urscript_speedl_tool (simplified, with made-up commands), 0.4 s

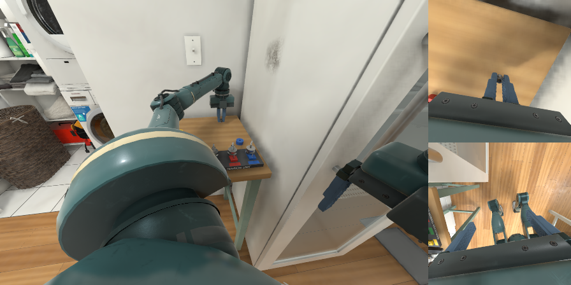R 205 211 72, 0 100 0, 43 0 -90, 110. L 36 336 663, 0 100 0, 99 0 14, 13. Base. Head 65 36. Camera 379, 0 59 81, 100 0 0

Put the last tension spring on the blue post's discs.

right: speedl(in_tool([0.000, 0.000, 0.000, 0.00, 0.00, 0.00]), a=5)
right: rq_move(0)
left: speedl(in_tool([-0.198, 0.051, -0.077, 0.00, 0.00, 0.00]), a=5)
left: rq_move(238)
set_base([0.000, 0.000, 0.000])
set_head([0.00, 0.00])
